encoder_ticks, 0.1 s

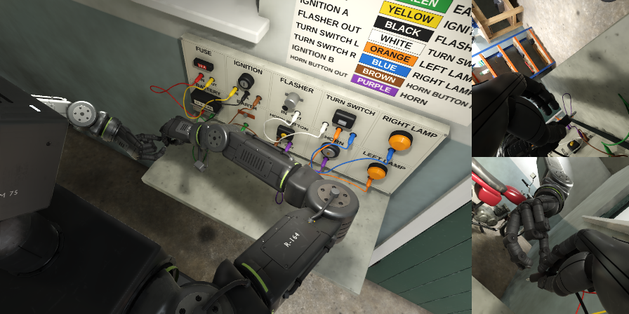R joints 73 23 -95 99 113 -20 -49, 423 143 176, 3 50 -87, -10 86 49, 4, tips 11 30 105, 21 45 105, 6 47 106, -8 35 48, -18 34 43. L joints 56 81 -85 129 125 -24 -158, 401 163 168, 77 -50 -40, 63 72 29, 21, tips 13 -22 105, 20 -56 105, 5 -56 105, -8 -34 55, -18 -33 49. Torso joints 765. Base. Camera 79 -265 868, 47 27 -84, 49 -87 -1
2873,2311,972,3176,3330,1822,1485,4,11,30,105,21,45,105,6,47,106,-8,35,48,-18,34,43,2681,2970,1083,3511,3474,1778,255,21,13,-22,105,20,-56,105,5,-56,105,-8,-34,55,-18,-33,49,765,0,0,2048

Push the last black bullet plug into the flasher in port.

2887,2360,988,3199,3326,1778,1454,0,13,42,102,19,40,103,5,41,103,-8,36,47,-18,35,42,2689,2968,1082,3526,3448,1788,286,21,13,-23,105,20,-56,105,5,-57,105,-8,-33,55,-18,-33,50,765,0,0,2048
